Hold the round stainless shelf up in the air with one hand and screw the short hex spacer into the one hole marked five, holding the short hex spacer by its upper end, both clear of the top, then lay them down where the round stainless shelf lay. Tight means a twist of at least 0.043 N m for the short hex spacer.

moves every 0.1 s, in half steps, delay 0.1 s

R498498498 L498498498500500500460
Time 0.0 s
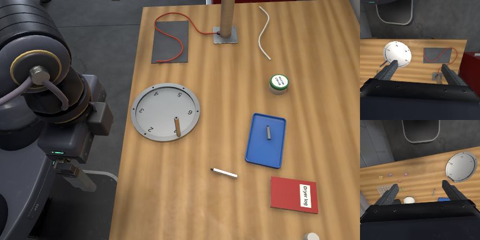C558 R459605302500600500512500599110e393557261 L459599408500600500512500599110e382554404

L504504492500500500460
L513510481502502500460
L534524462506518496500
L557540441512538491500
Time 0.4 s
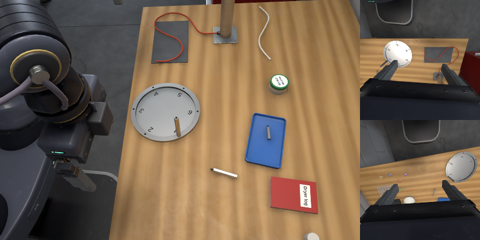C558 R459605302500600500512500599110e393557262 L462601405500600501514499599103e383555404

L571548431518552489460
L575550426521562487460
L575550426524564489464
L575548428526564491500
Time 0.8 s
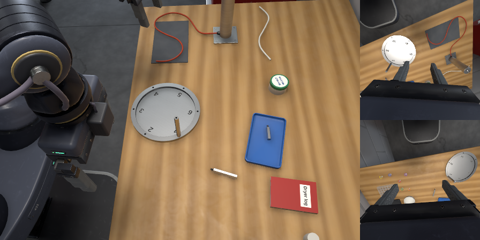C558 R459605302500600500512500599110e393557262 L478612390510599513552484584046e393556401

L575548428530564495500
L575548428532564497500
L577548426534564498500
L573546431534560500500
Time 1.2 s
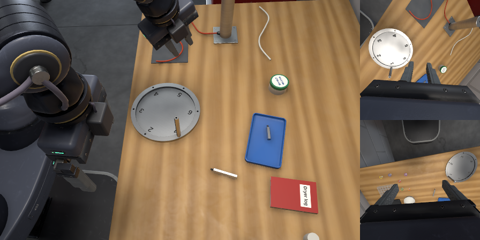C558 R459605302500600500512500599110e393557262 L495623374522594527583467545031e409560394

L575548428536562502500
L577548428540560504500
L575546430540556506500
L577550428542556508500
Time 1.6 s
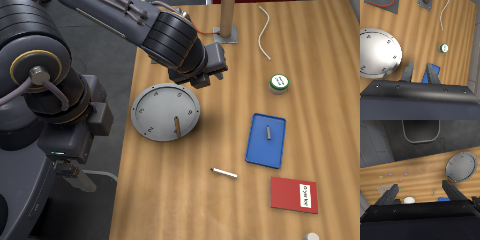C558 R459605302500600500512500599110e393557261 L511634359534585539594465494031e425568381

L577554438547554510500
L578560448547552512500
L580570458547548514500
L579574470543542512500
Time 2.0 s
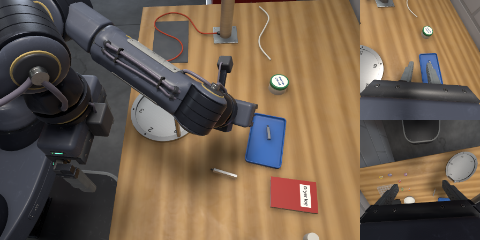C558 R459605302500600500512500599110e393557261 L529647346545574550584484448031e439584363

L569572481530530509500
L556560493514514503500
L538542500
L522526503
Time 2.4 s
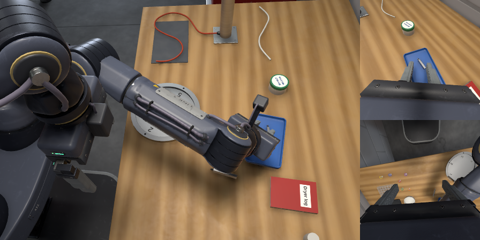C558 R459605302500600500512500599110e393557261 L543662342549567555574500433031e447606350

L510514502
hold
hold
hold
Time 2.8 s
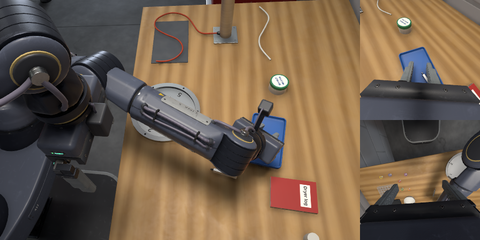C558 R459605302500600500512500599110e393557261 L545665342550567555574500433031e448612348

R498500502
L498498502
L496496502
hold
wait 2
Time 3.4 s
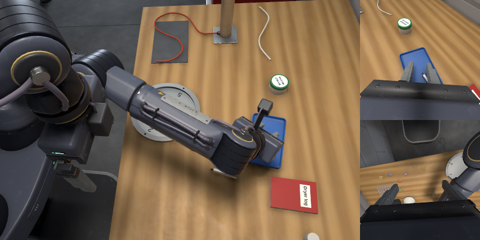C558 R459606302500600500512500599110e393557261 L545664342550567555574500433031e448612348

L495500488502502500500
L493502474502506500500
L492506456500508500500
L492508448500510500500
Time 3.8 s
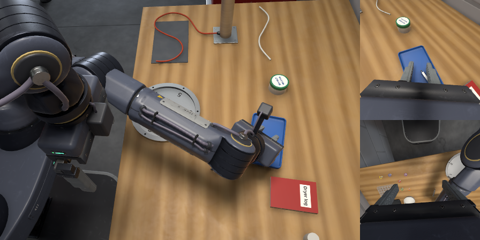C558 R459606302500600500512500599110e393557261 L544665339551567554573500431031e448612347

L496520462500508500500
L503528484
L504526500500502500500
L502516504
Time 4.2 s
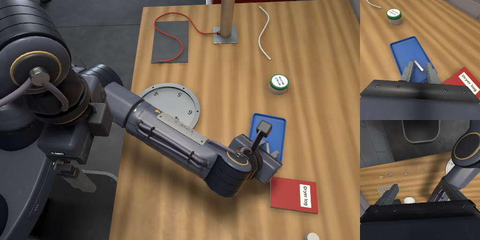C558 R459606302500600500512500599110e393557261 L544669331553567552569500428031e447617342

L500504504
hold
hold
L498502502
L498504500500500500469
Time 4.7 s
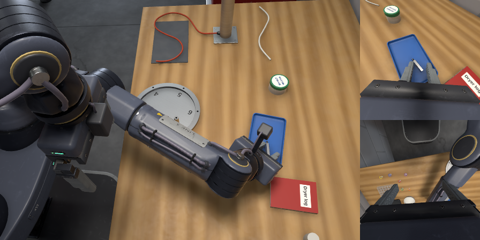C558 R459606302500600500512500599110e393557261 L545671331554567551569500427031e448619342

hold
hold
L498504502
hold
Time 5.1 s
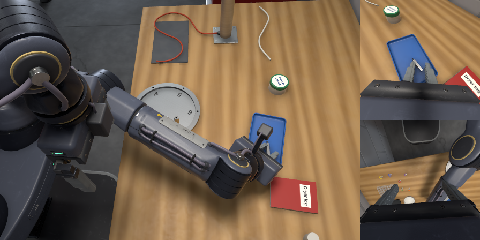C558 R459606302500600500512500599110e393557262 L545671331554566552569500427016e448619342

hold
hold
hold
L492492498
L486476495
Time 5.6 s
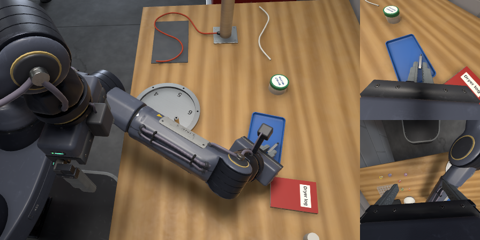C558 R459606302500600500512500599110e393557262 L545671331554566552569500427010e448620342

L474446493
L460424492496498498500
L446410497481488489500e476392541
L434408503465478478500e467378560
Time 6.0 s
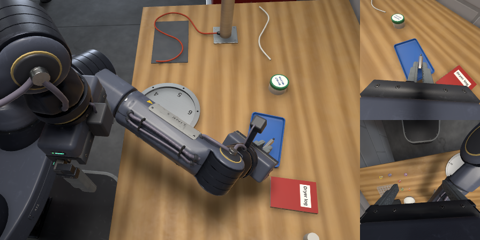C558 R459606302500600500512500599110e393557261 L539659329555567550570497428010e445607344

L433420519449466470500
R498500502500498500460 L431432533434456465500
R503508512500490498460 L432448549428452465500
R509520522502476496460 L433460559426450469500
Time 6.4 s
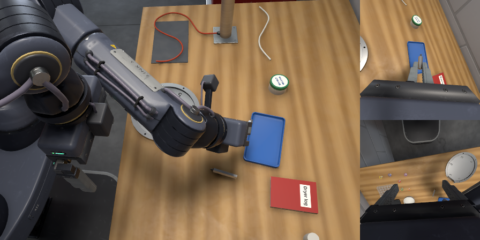C558 R459606302500600500510500599110e393557262 L525643334560571537579455459010e435580360

R515528529502446492500 L437470569425448473500
R520532533501418488460 L439478573425448477500
R518532535499406486460 L439480575423448482500
R518530535499402484460 L439480575421448484500
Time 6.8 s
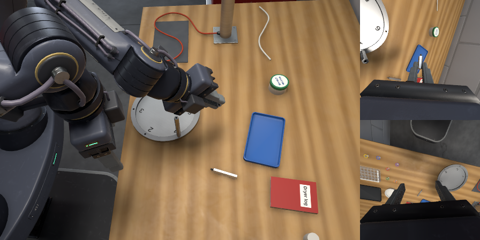C558 R463612309506600502464500593069e396558262 L511637349564575519571433522010e419564380

R518532535497402482500 L439480575421448490500
R518530533495404480500 L439480573424450494500
R517530531491404480500 L439480573424448498500
R517530531489406478500 L441480571426452501500
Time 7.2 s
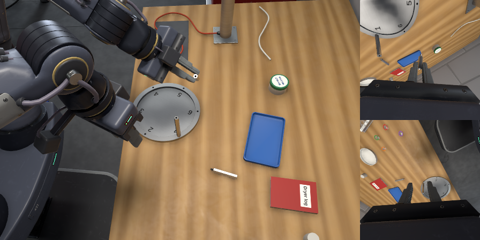C558 R467619317516599507411511544036e399560260 L498633365566575500546460580010e398556397

R518530533487406479500 L449482562438460505500
R518528533485406479500 L458484552458472504500
R517530531483408477500 L470490535478486503500
R517530531481408475500e528520493 L481494521490496502500
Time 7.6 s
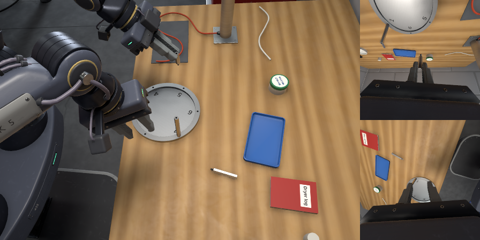C558 R472626324525596511408527473036e404563260 L487629378567573487521498598010e380554404

R517530531479408475500 L488496509
R518530533477410473500
R518528533473410471500
R518528533471410471500
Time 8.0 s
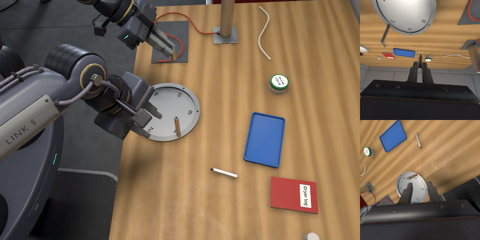C558 R476633331534593516453531417036e410567259 L486629380566574485521501598010e377554404

R517530531469410469500
R517528531469414469500
R515526529473430475500
R513522527477444479500
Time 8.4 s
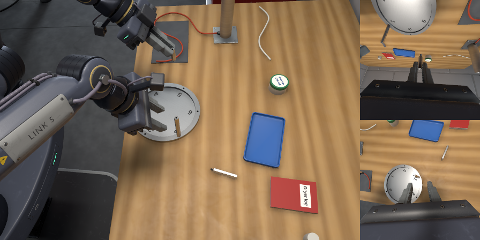C558 R480640339542588519520512403036e416572261 L486629380566574485521501598010e377554404

R509518522485466487500
R505514516494484492500
R502506508
R500500502
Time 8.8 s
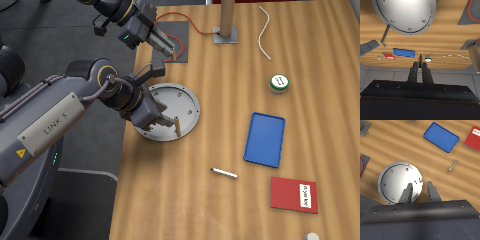C558 R482644343546587521542500409036e419575263 L486629380566574485521501598010e377554404

R498498498500500500500
hold
R498498498
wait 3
R496498498 L498498498
hold
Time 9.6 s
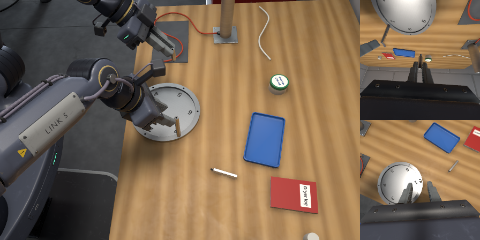C558 R483644343546587521542500409036e420575264 L486629380566574485521501598010e377554404

hold
R498498498
hold
R500506498
R504522500
R510546504e522524505
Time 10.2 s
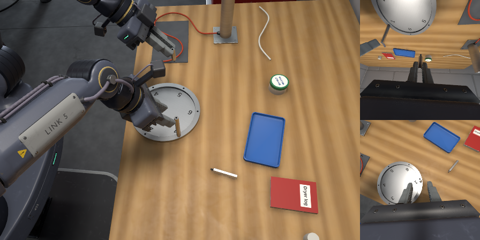C558 R483645343546586521542500409036e420575264 L486629380566574485521501598010e377554404

R514570505
R516580507
R514576507 L498498498
R512564505
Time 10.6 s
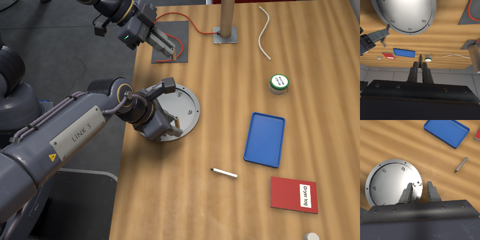C558 R486661345545587521542500409036e425581266 L486629380566574485521501598010e377554404

R510552506
R506538504
R502524502
R500510498
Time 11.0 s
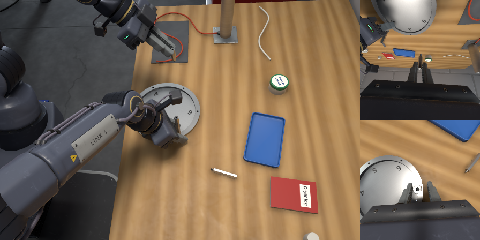C558 R489671346545587521542500409036e430587270 L486629380566574485521501598010e377554404

R500504498
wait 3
R498498498500500500464
hold
hold
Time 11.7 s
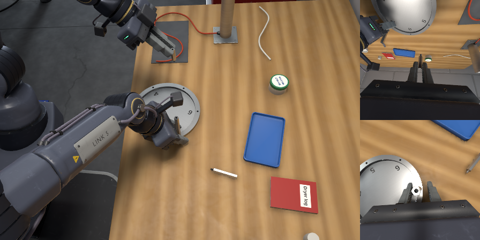C558 R489672346545587521542500409036e430587271 L486629380566574485521501598010e377554404

hold
hold
hold
hold
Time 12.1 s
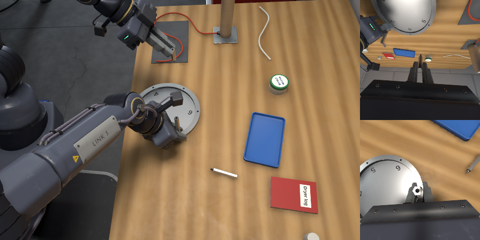C558 R489672346545587521542500409015e430587271 L486629380566574485521501598010e377554404

R498498498
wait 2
R498492498
R496482498
R496468496502502500500
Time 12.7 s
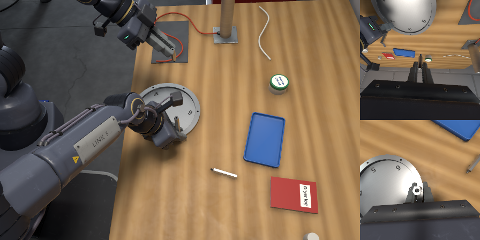C558 R489672346545587521542500409014e430587270 L486629380566574485521501598010e377554404

R498454492504500500500
R495442476506500502500
R488434467e477480443 L496498496
R486430453510500502500 L495498486
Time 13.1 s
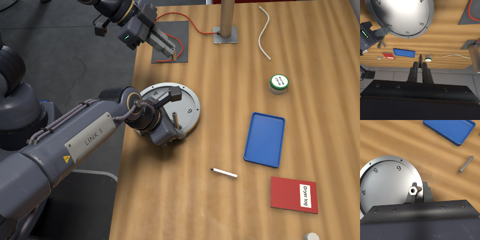C558 R488664344545587521542500409014e427584267 L486629380566574485521501598010e377554404

R486434449 L495498472
R485442445508500504500 L491498446
R485450441 L488500424
R485460435508502502500 L486500417
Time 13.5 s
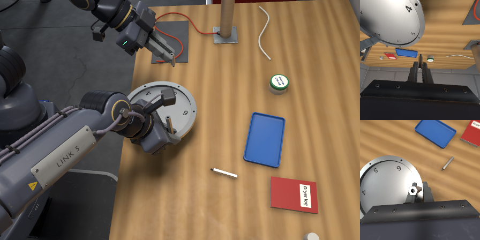C558 R486652332544587523542502409014e420578255 L485629374566574485521501598010e378554404

R483468433 L486500417
R483480431506500502500 L488502418
R483490433 L488506420
R487494441 L489512436
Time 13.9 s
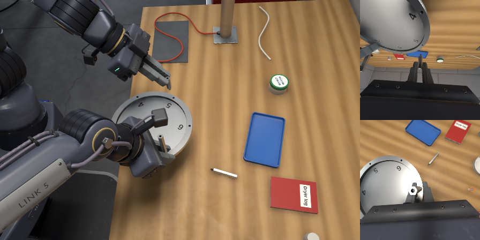C558 R483646317544586524542504409014e411574243 L483629356566574486521500598010e383554402

R488492455 L490518452
R491494470 L493520474
R493494482 L496516492
L498508500
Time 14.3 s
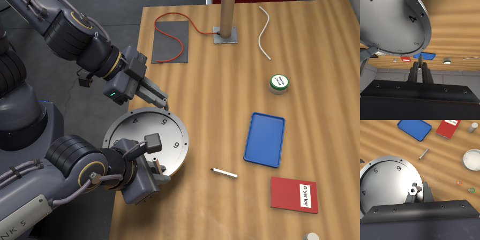C558 R481646307544586524542504409014e404573237 L481633345566574486521500598010e389554399

R496494500506502504500
R496494502508500504500
hold
hold
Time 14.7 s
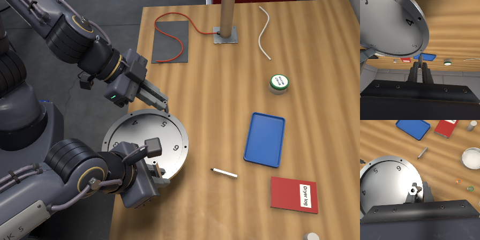C558 R481646306543587525542505409014e404573236 L481634345566574485521501598010e390554399

R496496502506500502500
hold
L498498502
hold
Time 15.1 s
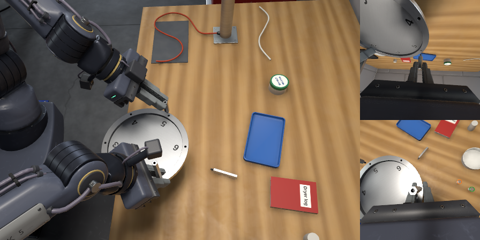C558 R481646306543586526542506410014e404573236 L481634345566574485521501598010e390554399

hold
hold
L498502500
L498504498500500498500
L498508498
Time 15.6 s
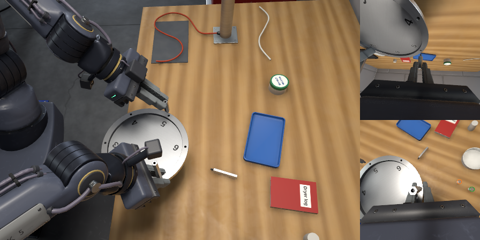C558 R481646306543586526542506410014e404573236 L482634345566574485521501598010e390554399

L498510498
L498510500
L498506500
L498504500
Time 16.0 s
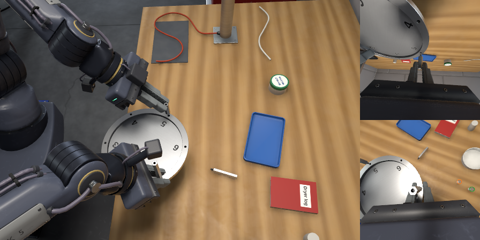C558 R481646306543586526542506410014e404573236 L482637345566573485521501598010e391554398

L498504500
L498504500
L498502500500500498500
hold
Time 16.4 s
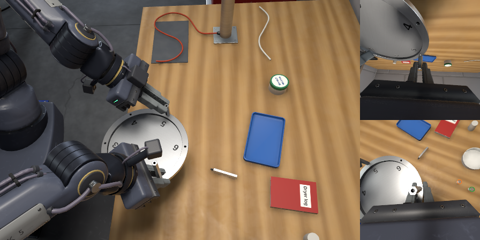C558 R481646306543586526542506410014e404573236 L482638345566573485521501598010e392554398

R496492502 L498500500
L498500500500506500500
R496492502508500502500 L498500502500514500500
L496500502500526500500
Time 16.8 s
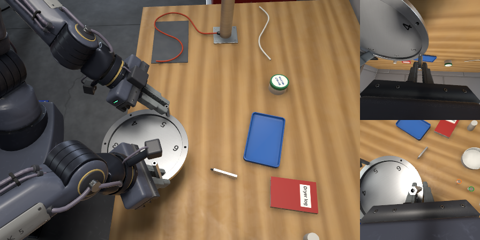C558 R481646305543587525542505409014e404573236 L482638345567573484523501597010e392554398

R498498502502500500500 L496500502502534500500
L500498502502538500500
L502498502502540500500e514516539
R494490500 L500496500502540500500
